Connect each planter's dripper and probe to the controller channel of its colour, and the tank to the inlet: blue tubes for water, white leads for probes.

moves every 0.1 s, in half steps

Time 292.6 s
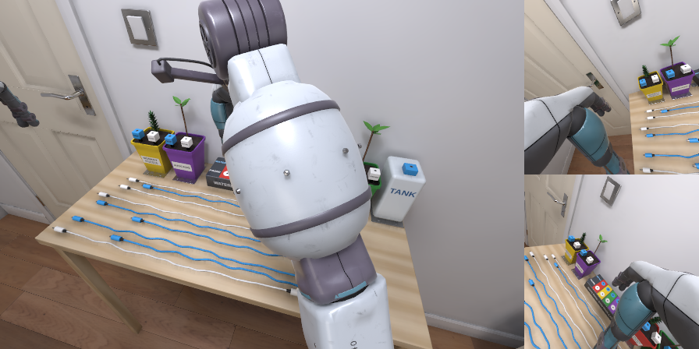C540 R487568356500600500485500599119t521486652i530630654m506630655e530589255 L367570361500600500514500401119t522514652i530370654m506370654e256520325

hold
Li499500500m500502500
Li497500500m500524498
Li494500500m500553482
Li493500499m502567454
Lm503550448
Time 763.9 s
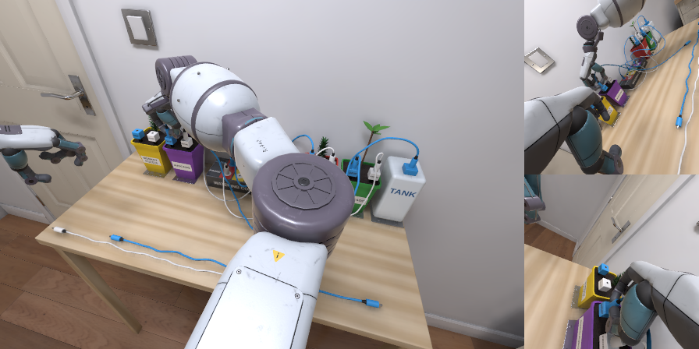C540 R432599416504599516423492563000t521544632i527570636m509556578e515556300 L379600368506597523423519439035t523481640i523404641m509446593e261564277

R504530505
R501524502
hold
hold
hold
R500512500e500494500
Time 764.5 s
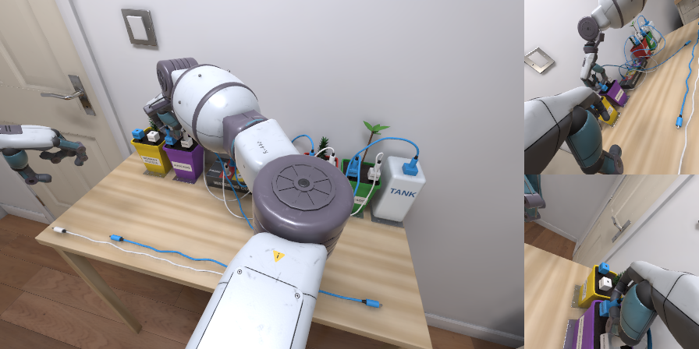C540 R432600416504599516423492563000t521543633i527570636m509556578e515557301 L379599368506597523423519439035t523481640i523404641m509446593e261564277

R499502498
R498498497
R499496496
hold
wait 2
R498496497
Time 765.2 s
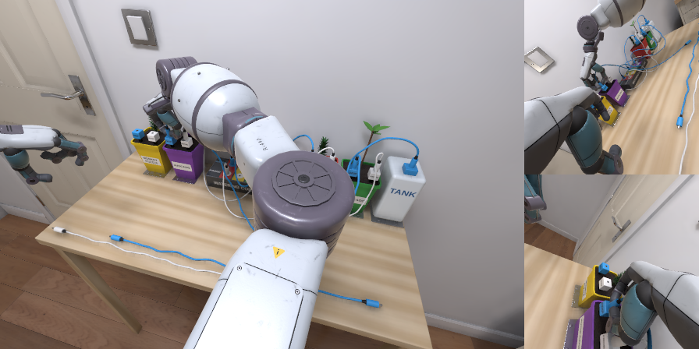C540 R432600416504599516423493564000t521543633i527570636m509556579e515556300 L379600368506597523423519439035t523481640i523404641m509446593e261564277

hold
hold
R499498498
hold
hold
hold
R500500500
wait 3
Rt506524487i505477485 L515498496500502500500t501497496i501502497
Rt505516492i503485490m500499504 L531494491500504503500t501494493i502505493
Rt504503497i501499496m500498509 L549490488498504504500t501491494i502508494
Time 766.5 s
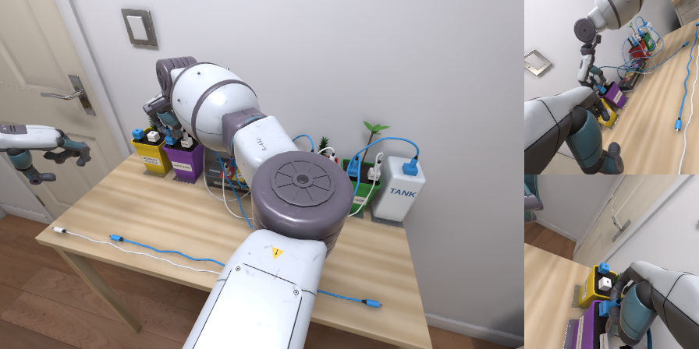C540 R432600417504599516423493564000t521543633i531570636m509555581e515556300 L383599367505597523422518440029t524476635i525408637m509446593e262563279

R499496496t503494500i499509499m500500510 L559488487498506504500t500490497i501510497
R493470478t503493501i495511500m500500509 L562488485498506504500t500491499i500505500
R488440459t503492501i497510500m500501509 L563486484496506505500i500505500
R486414430500502500500t501496500i498504500m500500507e538442473 L562486482496506505500i500504500e538476549
R490410409498506501500i499500500m500500504e550432461 L562486482496506505500t500501500e538476546
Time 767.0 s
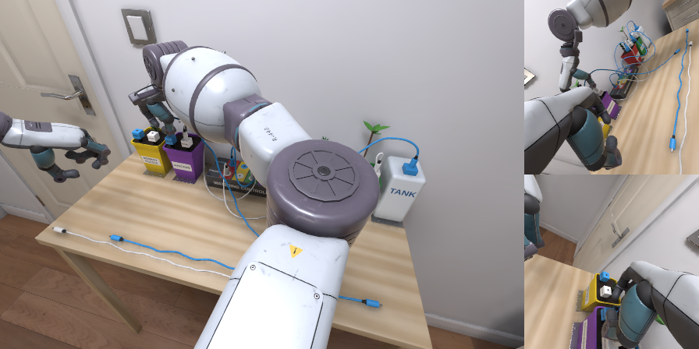C540 R430588407504599516424493564012t525536633i526582635m508555596e519550298 L398596364502598520418513444014t524466633i526417635m509446593e270560291

R524432398498518501500t499500500e577436443 L562486482498506504500t500501500i500502500e540476545
R565476398497532502500t499501500m500499498e597456429 L563486484498506504500t500502500i500502500
R598508408496544505500i500499500e606464418 L566488487496506505500t501496498i501505498m500500498
R609524415495548506500m500499497e600474414 L566488487496506505500t500498500i500500499m500500501
R611528418495548506500m500500498e595488413 L563488486496506505500i500499500m500500501
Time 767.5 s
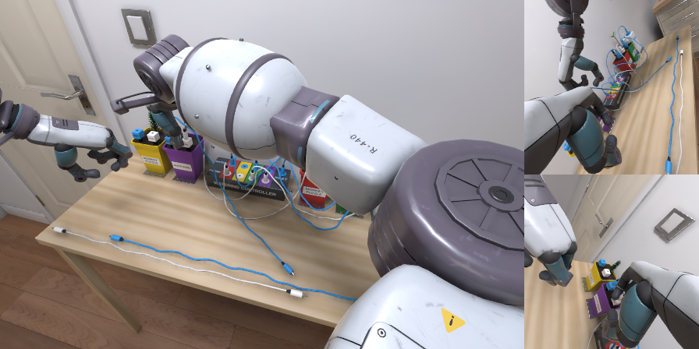C540 R449585383505599513448492585010t524536633i526580635m509554594e542538279 L414593359499598517415508448011t524465633i526420634m509446592e282554302

R609528418494548505500e583494418 L561486483498506504500
R609528418495548504500e579496413 L561488483497506502500
R609528418495550504500e572498413 L562488485496506505500
R611528418495550504500e569508413 L563488486496504505500
R613528420495548504500e560508415 L565486485498506504500
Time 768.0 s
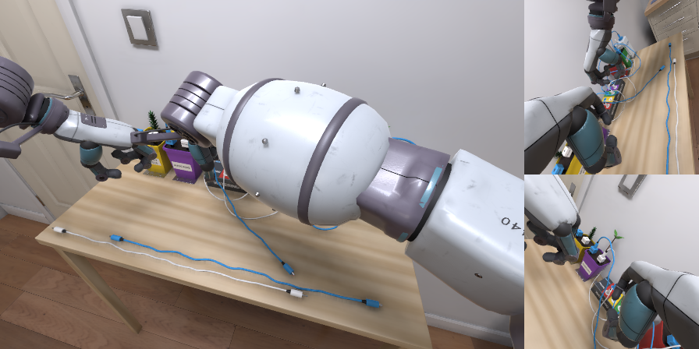C540 R476591362505600508489492599010t524537633i526580635m509554593e562538257 L429590355496599515412503452012t524465633i526419635m509446593e295548313

R613530420495548504500e556516416 L563488484498506504500
R611528418494550502500e554514413 L562488485496506505500
R610530417492550503500e549520413 L562486485496506505500
R611528418495550504500e544522413 L562488485495506504500
R613530420495548504500e539530414 L562488485498506504500
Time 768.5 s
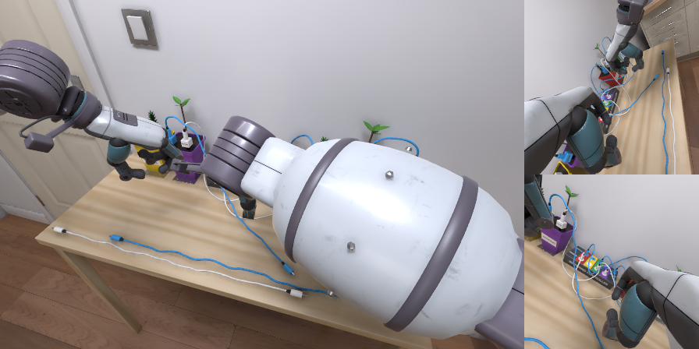C540 R504599341502600504531496595010t524537633i526580635m509554593e576543234 L445587351492599512410498457012t524465633i526419635m509446593e310543321

R610534420494548502500e536530413 L562488485498506504500
R600554427494544502500e531538423 L563486484498506504500
R588580437494538502500e525544435 L562488485496504505500
R558610460496526501500e516544465 L563488486496506505500
R530624479e507538489 L560490486496506505500
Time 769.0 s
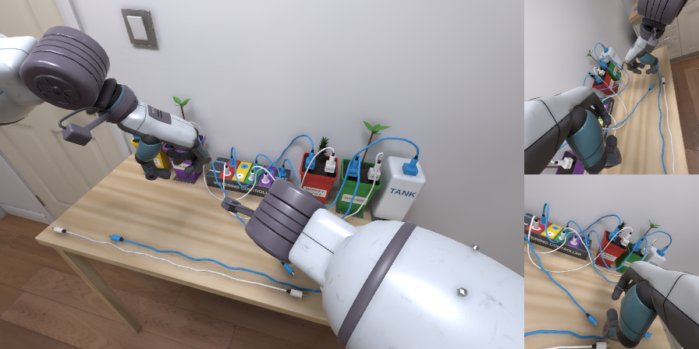C540 R524617326500600501559499581010t524537633i526580635m509554593e584553216 L461583347488599510408493462012t524465633i526419635m509446593e327538327

R508612494499504498500 L550492489
R502584499 L534494491498502501500
R498542501 L519494495
R499516498 L505498496500502500500
hold
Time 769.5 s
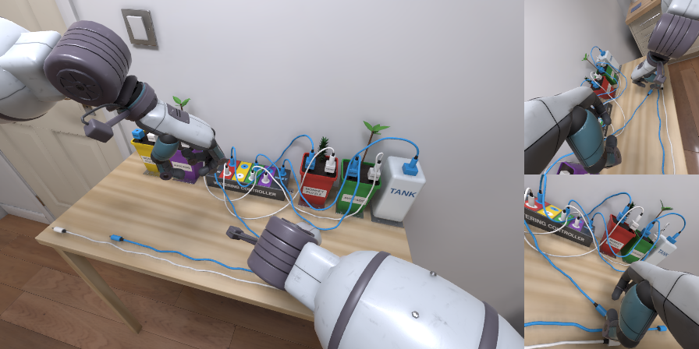C540 R525632325500600501560499580010t524537633i526580635m509554593e584559217 L467582346487599509407492463012t524465633i526419635m509446593e335536329

hold
hold
R498516501
R497532500
R497542500
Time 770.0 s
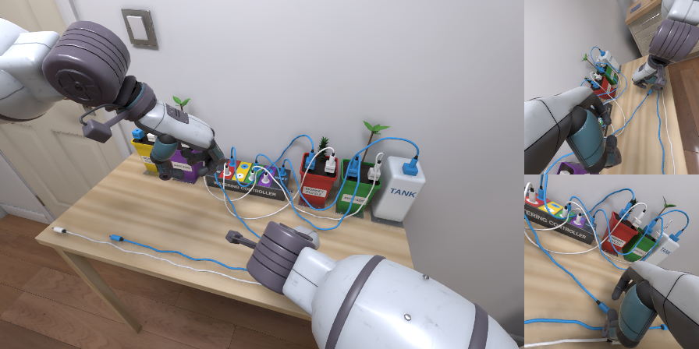C540 R525636325500600500560499580010t524537633i526580635m509554593e584560218 L467582346487599510407492463012t524465633i526419635m509446593e335536329

R497540500
R499530498e498504507
R500518500
R500506500500502500500 L500500500
hold
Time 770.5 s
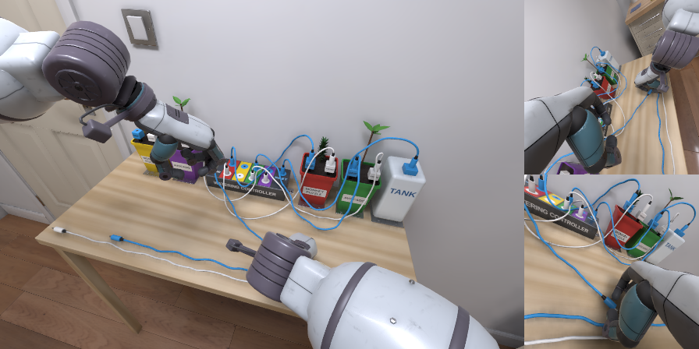C540 R524641325500600500561500580010t524537633i526580635m509554593e584561219 L467582346487599510407492463012t524465633i526419635m509446593e335536329

hold
hold
hold
Rt500502500i500496500 L508500497495500496500
Rt500504500i501495500 L517500492491500492500
Ri501495500 L524502489487500490500
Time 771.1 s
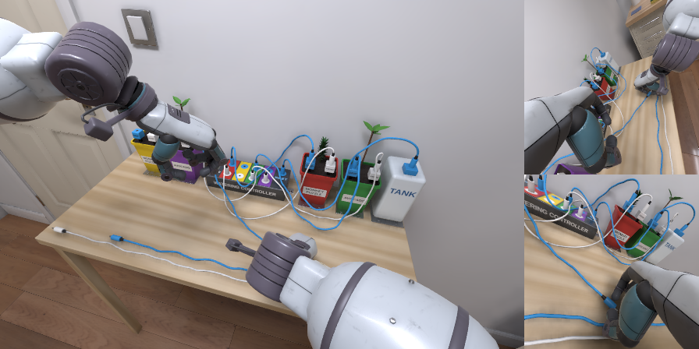C540 R524641325500600500561500580007t524538633i526577635m509554593e584561220 L469583345490599506407493464012t524465633i526419635m509446593e335537329

Rt500503500i501495500 L530502487485500487500
Rt500502500i500495500 L533504484483500485500
Rt500502500i500495500 L531506484482500484500
Rt500501499i500498499 L531504484482500484500
Rt501507496i502493495m500500497 L531504484483500485500
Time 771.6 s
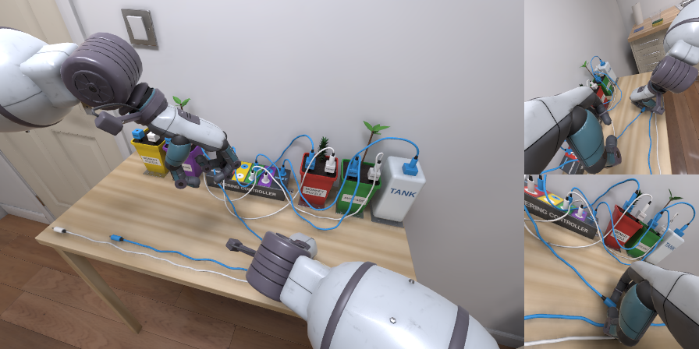C540 R524641325500600500561500580002t524541633i527572636m509554593e584561220 L477583340502600492407499464012t524465633i526419635m509446593e337544331

Rt502514493i503488492m500499496 L533504484483500485500e511526507
R500496500t502515492i503486492 L533504484482500484500e508526507
R500470500500500503500t502516493i502486493m500500496 L532506485481500485500
R497440500498500507500m500500496e503478485 L531506484483500485500
R490430500496500524500t503515494i501485492m500500496e507480469 L531504484483500485500
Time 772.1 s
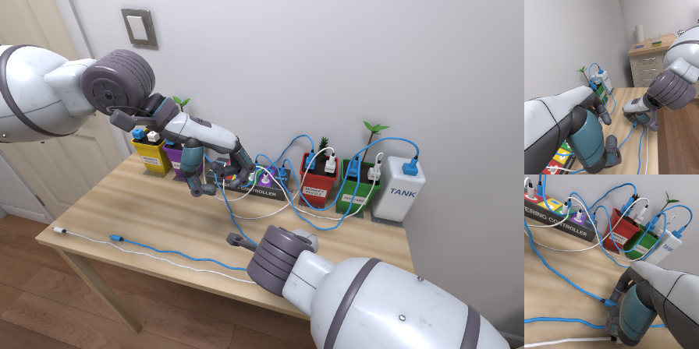C540 R524636325498600500561501579000t523544632i527570635m509554587e584560218 L486584336514596477407505464012t524465633i526419635m509446593e340552333

R482438499495498542500m500500496e506488455 L532504483482500484500
R480452498493500553500i501485491m500500496 L532504483482500484500
R480464498493500556500 L533510484483500485500
R478474497491500557500t506515492m500500496 L533510484483500485500
R474476500491500557500 L533510484482500486500
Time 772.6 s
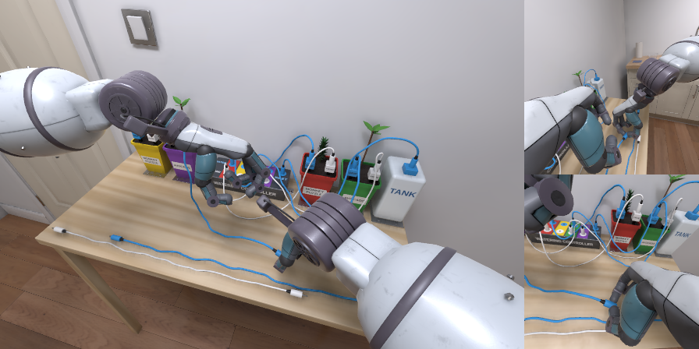C540 R517624324458591494554530579000t522544632i527570635m509554582e586560207 L495585331527589463408512463012t524465633i526419635m509446593e343561335

R476478498493500559500 L532520483482500486500
R476478498494500558500m500502499 L532530483485500487500
R478480497494500558500 L528542483490500490500e510538503
R476480498493500556500e502514486 L520546487
R476484498492500552500 L514544492
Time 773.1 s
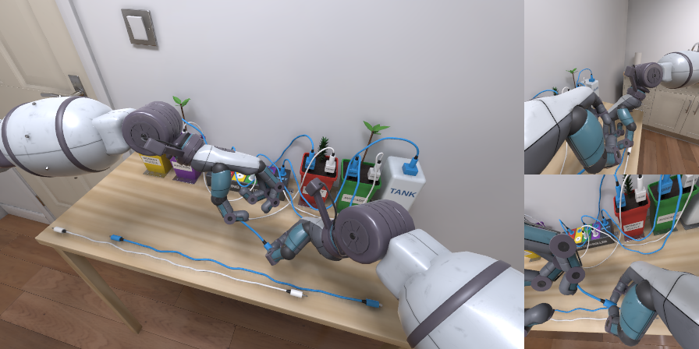C540 R509617323421560489532556577000t523544632i527570635m509556579e587565202 L502593326534582454409516461012t524465633i526419635m509446593e346571336

R480486498495502542500 L509542495499498498500
R489494499497502525500 L511554501
R497498500499500511500 L516566505
L515566503
L510550503e508522501
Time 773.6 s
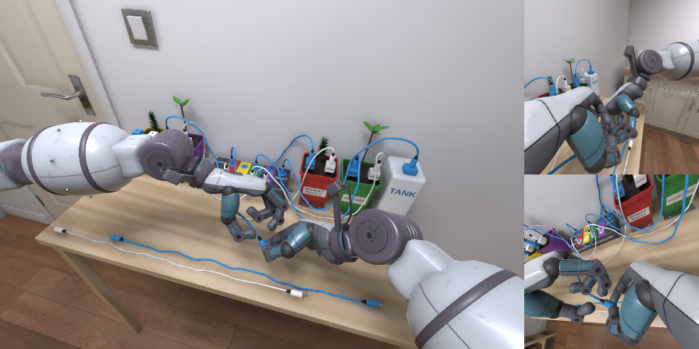C540 R506614323411543487520563575000t523544632i527570635m509556579e587567201 L506607326535581453409516461012t524465633i526419635m509446593e349579336

L504526502e503508500
Le503502500
Rt506515493m500500499 L500498500
hold
hold
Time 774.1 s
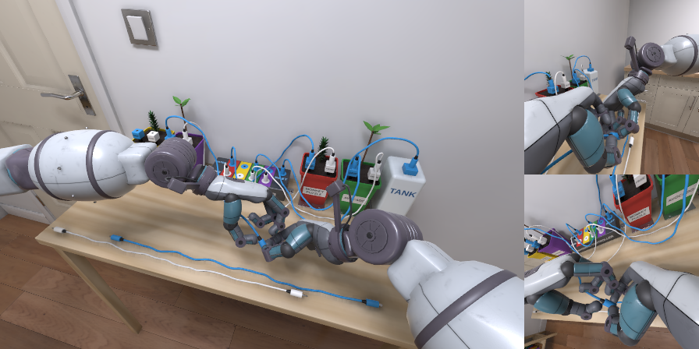C540 R506614323411543487520563575000t524544633i527570635m509556578e587567201 L506610326535581454410516461012t524465633i526419635m509446593e349580336

hold
hold
hold
L494504499501494494500
L490508497500488487500
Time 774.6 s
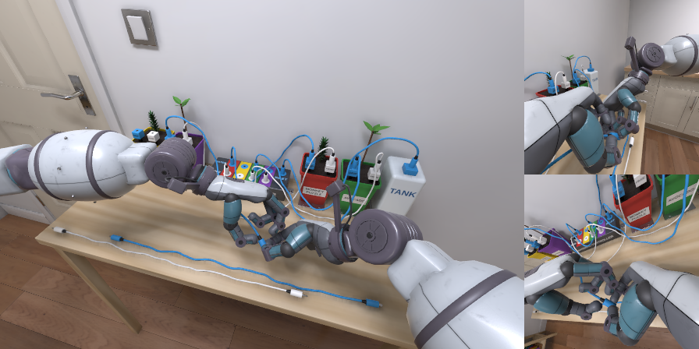C540 R506614323411543487520563575000t525543633i527570635m509556578e587567201 L506610326536581454410517459012t524465633i526419635m509446593e348580336

L488510497501484484500
L488508497499486486500
L492506496498492491500e476504496
L498504497499496496500
hold
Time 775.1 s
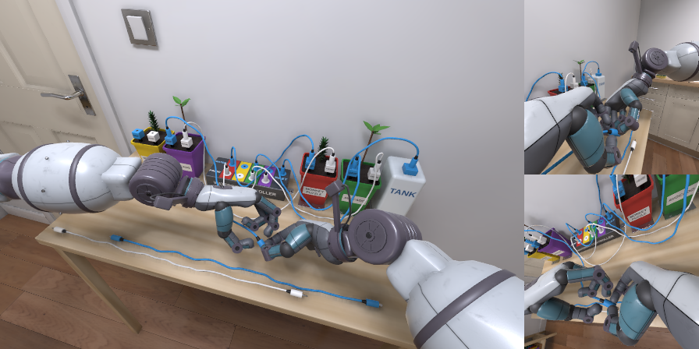C540 R506614323411543487520563575000t525543633i527570635m509556578e587567201 L504612326548577458417526451013t524465633i526419635m509446593e341582334

hold
Lm500500499
hold
hold
hold
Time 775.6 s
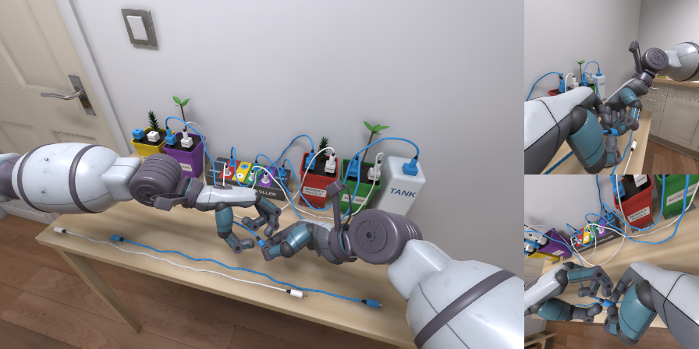C540 R506614323411543487520563575000t525543633i527570635m509556578e587567201 L504612326548577458417526451013t524465633i526419635m509446593e341582334

L501508494490496487500t500499500i500501500
L501514492484490477500t500495500i500505500
L501516489485492481500m500500501
L505508491i500505500
Li500505500
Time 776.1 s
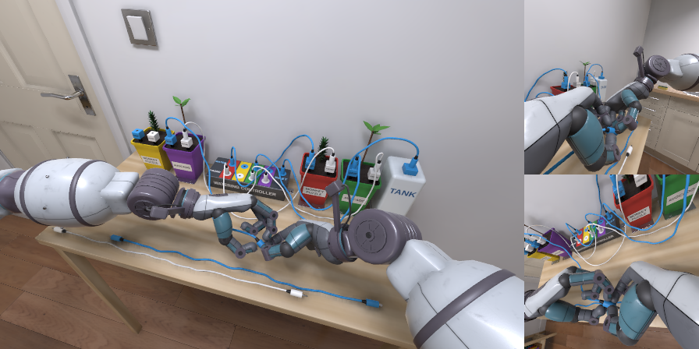C540 R506614323411543487520563575000t526543633i527570635m509556578e587567201 L505613324558567454422530445006t524461633i526423635m509446592e338590333

Lt500499500i501505500
Lt500498500i501505500
L500502497t500497500i501505500
Lt500501500i499500500
Lt501491496i501508496m500500499
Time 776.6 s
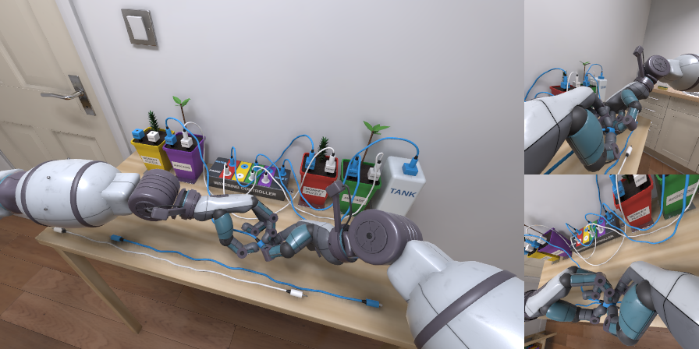C540 R506614323411543487520563575000t525543633i527570635m509556578e587567200 L505613324558567454422530445002t524459634i527428636m509446592e339591333

Lt502482491i503516490m500500496
Lt503476487i505522486
Lm500500496
Rt502515492 Lm500500496
hold
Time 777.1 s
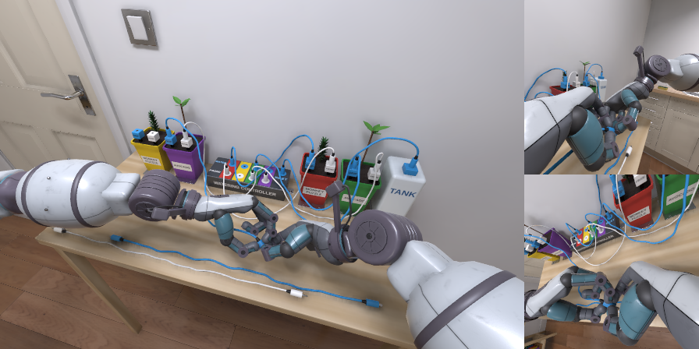C540 R506614323411543487520563575000t526543633i527569635m509556578e587567200 L506613324558567454422530445000t524457632i527429635m509444589e339591333

Lt503478489m500500496
Rt501509496i502491495
Rt500502499i500498499
R503500500t500499500i500501500 Li505522486m500500496
hold
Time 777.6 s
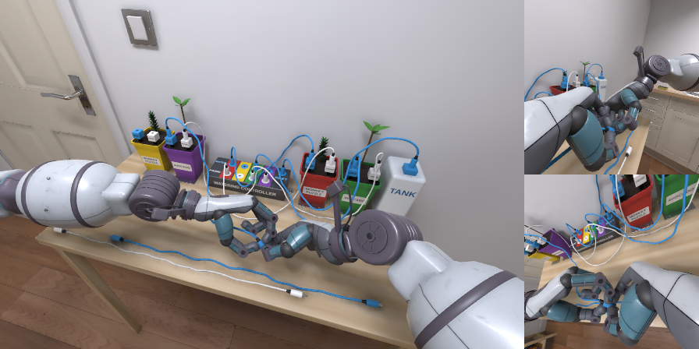C540 R506614323411543487520563575000t525542633i527570636m509556578e587567200 L506614324558567454422530445000t524457632i527429635m509443586e339591333

R503502498t501499500i500501500 Lt503479489i505522487
R505504494i500501500 Lt503482491i504518489m500500496
R514508489t500496500i499504500 Lt502486494i503515492
R525510483t500492500i499509500m500499506 Lt501490496i502511494
R538510481t499492500i499510499m500498509 Lm500500497
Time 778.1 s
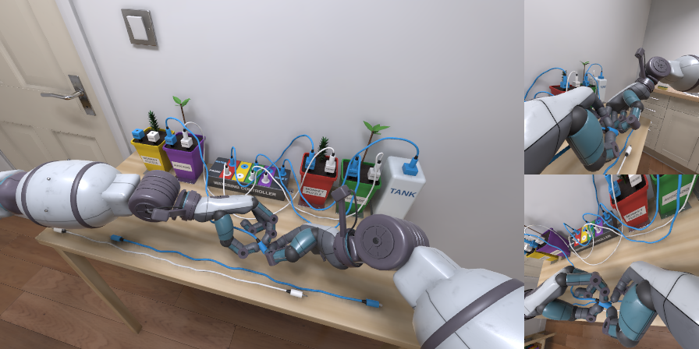C540 R509616321411543487520563575006t525538633i527575636m509555579e587568198 L506614324558567454422530445001t524457632i527429636m509442583e339591333

R545506480t499496500m500498509
R542502485m500500508
R525500493t499501500m500501506
R508500497 Lm500502498
Re500494500
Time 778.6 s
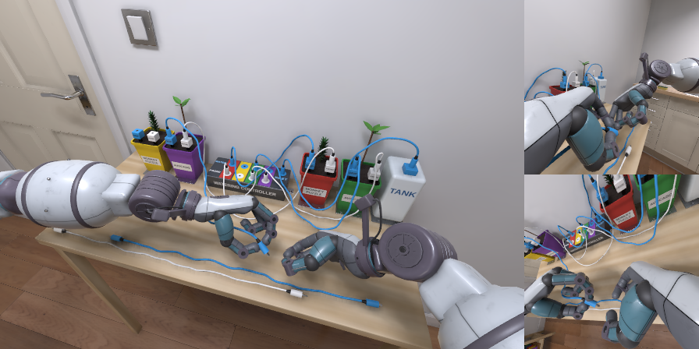C540 R516616318411543487520563575013t524534633i526582635m509554592e588569192 L506614324558567454422530445001t524457633i527429636m509442581e339591333

Rm500500501
hold
hold
hold
hold
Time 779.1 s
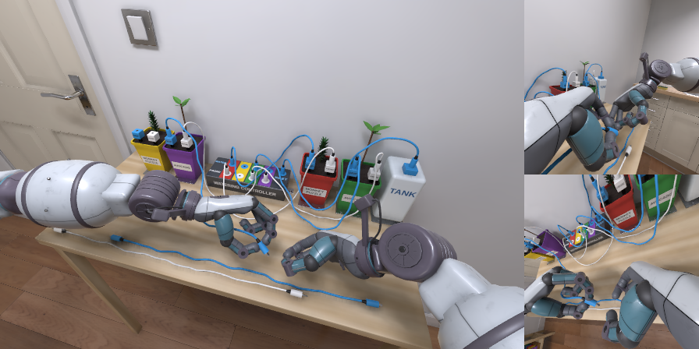C540 R516616318411543487520563575013t524535633i526582635m509554593e588568192 L506614324558567454422530445001t524457633i527429636m509443581e339591333

hold
L501490524511500504500
L504480550523502513500
L506466576533504520500t501488495i502512493m500501498e526418518
L507462591538504526500t502486494i503515492
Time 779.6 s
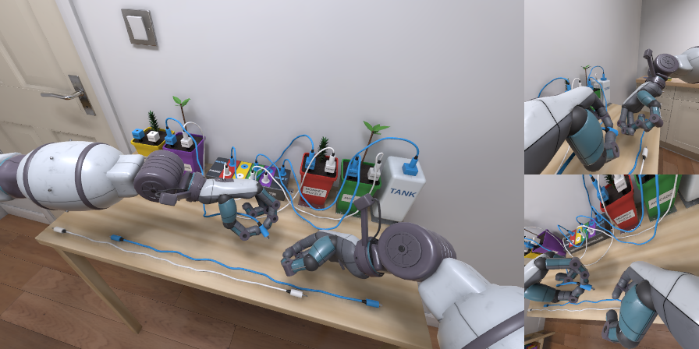C540 R516616318411543487520563575013t524535633i526582635m509554593e588568192 L506610335551579466418531452000t524457633i527429636m509444580e342583334

L506460599543504530500t502483492i503517490
L506460599545504528500t502481491i504519489
L506462599545506528500t503479489i504521487e551420506
L506462599545504528500t504477488i502522485e552418502
L508462598545504528500i504523484e556424500
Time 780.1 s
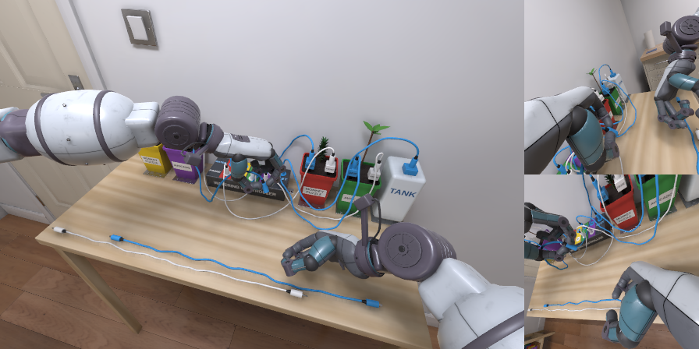C540 R516616318411543487520563575013t524535633i526582635m509554593e588568192 L507601362528596498409525467000t524457633i527430636m509444579e353563337

L508464598545504528500t504476487e556432497
L507470601545504528500
L509474602547504527500
L511492605541504524500e562468495
L516512609536504520500e562488495
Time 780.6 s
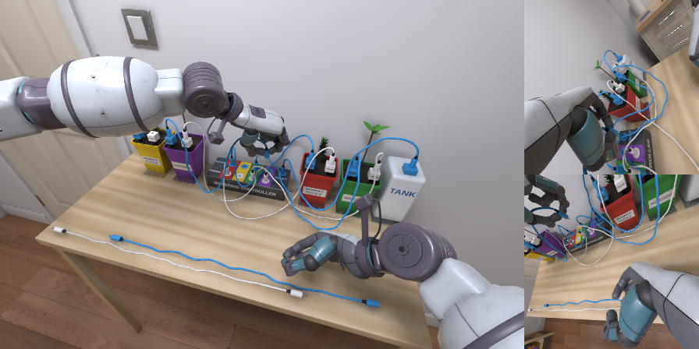C540 R516616317411543487520563575013t524535633i526582635m509554593e588568192 L508596389507594532403514478000t524457633i527430636m509444579e368550336

L521540608527504512500e560520499
L523560598518504504500e555546503
L519560579510504500500e541548501
L513548556507504499500e530538499
R500498500 L508524529
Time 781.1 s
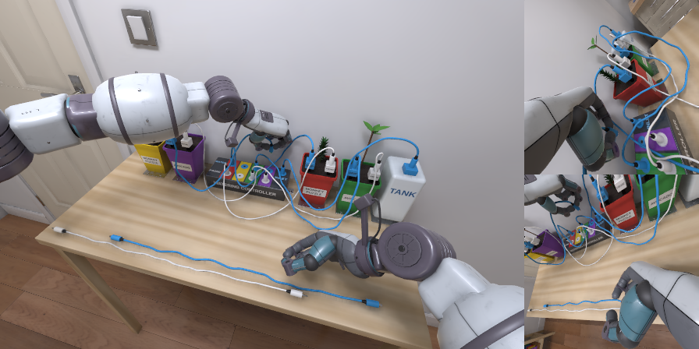C540 R516616318411543487520563575013t524535633i526582635m509554593e588568192 L512607410504590543402513484000t524457633i527430636m509444579e381558336

hold
Lt503479489i504521486
Lt502482491i503518489m500500498
Lt502486494i503515492m500499497
L500502500t502489495i502512493
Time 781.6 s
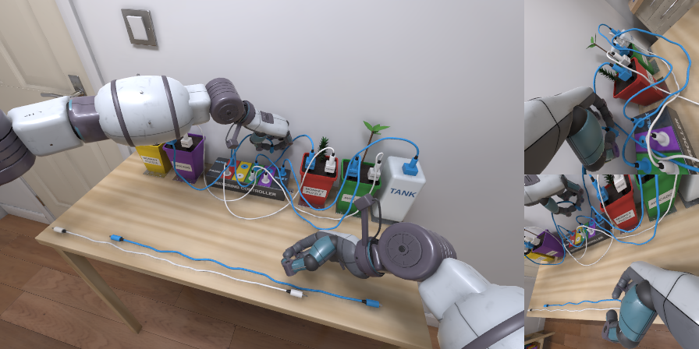C540 R516616318411543487520563575013t524535633i526582635m509554593e588568192 L513607411505590543402513484000t524457633i532431636m509443578e382559336

Lm500500499
L502502499t502488495
hold
hold
hold
L508512497501498504500
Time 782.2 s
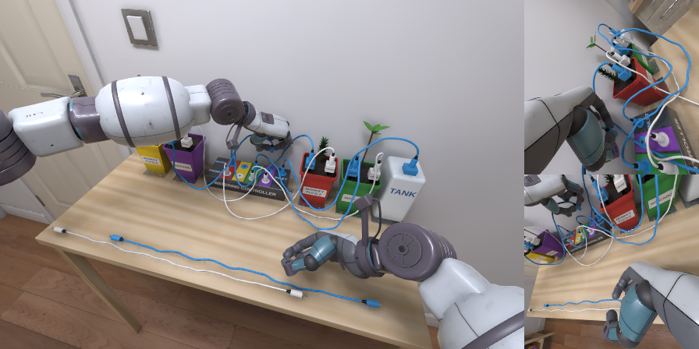C540 R516616318411543487520563575013t524535633i526582635m509554593e588568192 L513608411505590543402513484000t524457633i528430636m509443578e382559336

L515526496501498507500
L519538495499496506500t502487494i501513492m500501501
L516542498t502488495i501512493
L510544497500496500500
L502542499502496499500e503510500
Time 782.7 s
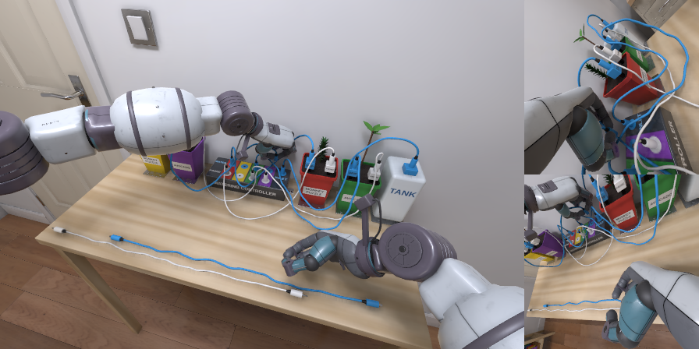C540 R517616318411543487520563575013t524535633i526582635m509554593e588568192 L517616410501590543402510481000t524457633i527430636m509444578e388562335

L496538501502494499500
L491532502502494499500
L485524504500494500500
L478512507499492498500
L478502507499490498500
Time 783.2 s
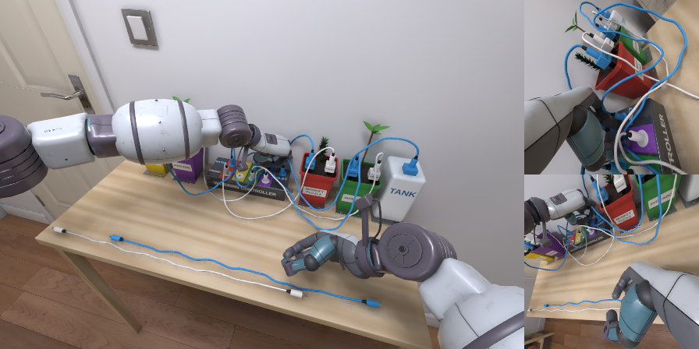C540 R517616318411543487520563575013t524535633i526582635m509554593e588568192 L514624410499590543404511475000t524457633i527430636m509444578e386564336

L482500504499492498500
L490498500493494501500
L494498499484496499500
L499494498476500498500
L502492496469502499500
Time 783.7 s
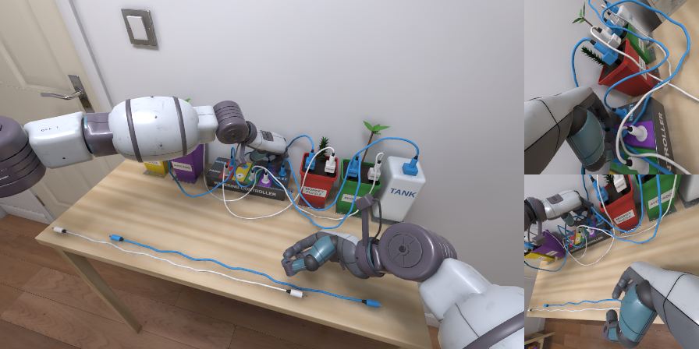C540 R516616318411543487520563575013t524535633i526582635m509554593e588568192 L511623410498594534405509470000t524457633i527430636m509444578e385565336

L504490495469504499500
L504492495473504498500
L502496499484502499500e516504495
hold
hold
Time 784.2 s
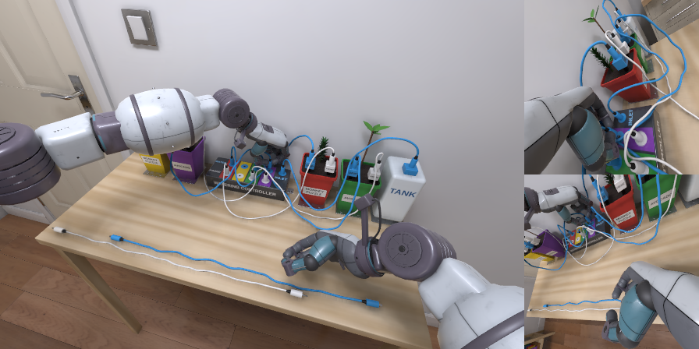C540 R516616318411543487520563575013t524535633i526582635m509554593e588568192 L512622409499599517404504471000t524457633i527430636m509444578e391567335

L499500498
hold
hold
hold
L500506503
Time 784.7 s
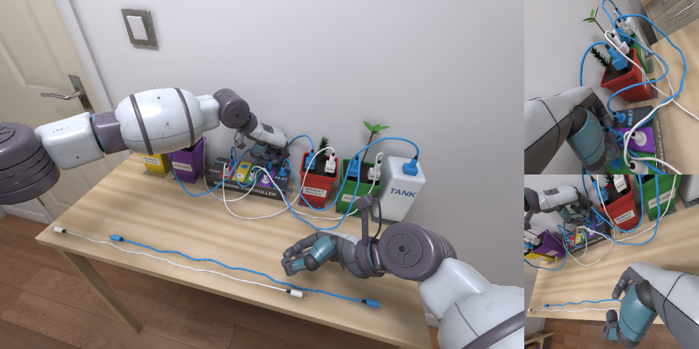C540 R516616318411543487520563575013t524535633i526582635m509554593e588568192 L512622409499599517404504471000t524457633i527430636m509444578e391567335

L501512504
L501516504
L501514502
L500512500
L500510500
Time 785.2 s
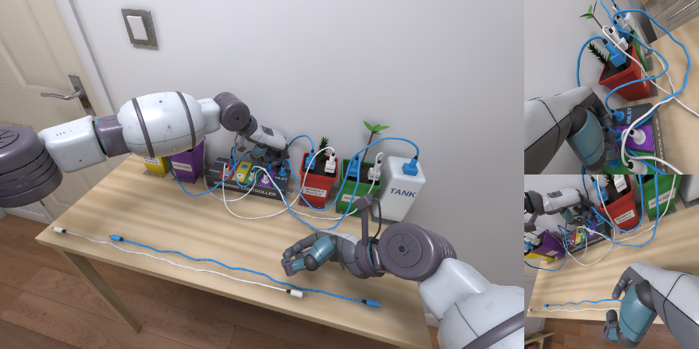C540 R516616318411543487520563575013t524535633i526582635m509554593e588568192 L512624409499599517405504471000t524457633i527430636m509444578e391569335

L498514501t502486494i503514492
L500516503t502483492i503517490
Lt503481491i504519489
Lt503479490i503521487
Lt504477488i501522485
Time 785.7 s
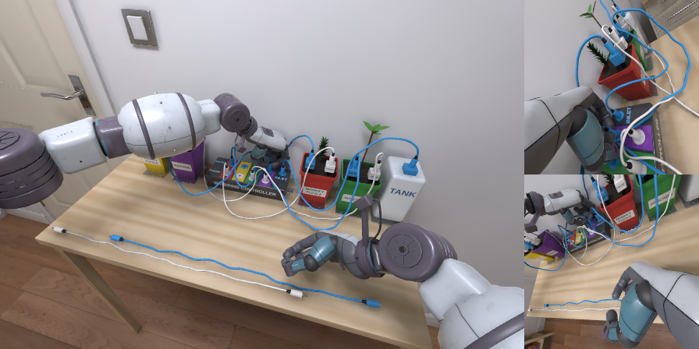C540 R516616317411543487520563575013t524535633i526582635m509554593e588568192 L512625409499599517404504471000t523457633i527429637m509444578e391569335

L498512501t505476488i504524484
hold
Lt505476487
hold
L500516503
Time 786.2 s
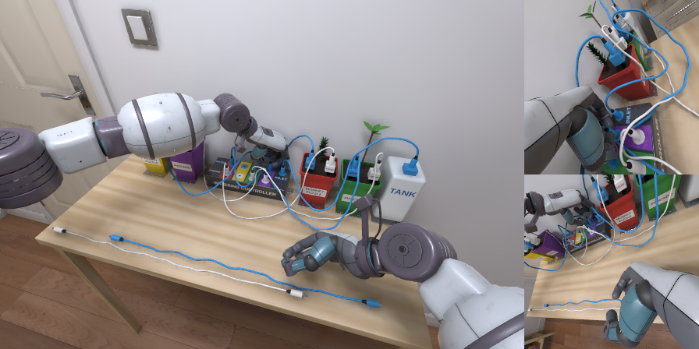C540 R516616317411543487520563575013t524535633i526582635m509554593e588568192 L512625409499599517404504471000t523457633i528429637m509444578e391569335

L498522504
L498526504
L498532504
L498534504
L496536505
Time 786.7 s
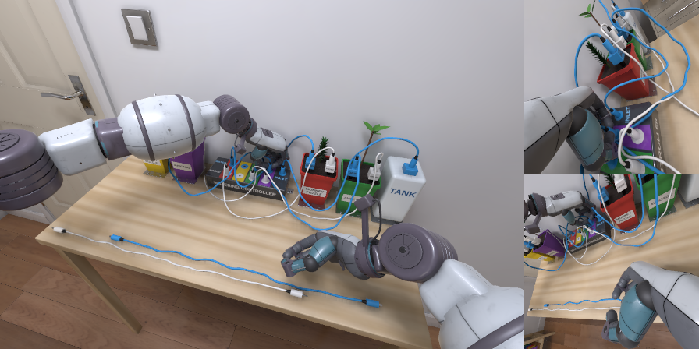C540 R516616317411543487520563575013t524535633i526582635m509554593e588568192 L512626409500598517405505471000t522457632i528429637m509444578e391570335

hold
L498534504
hold
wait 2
L500514503
L500504503e500492500
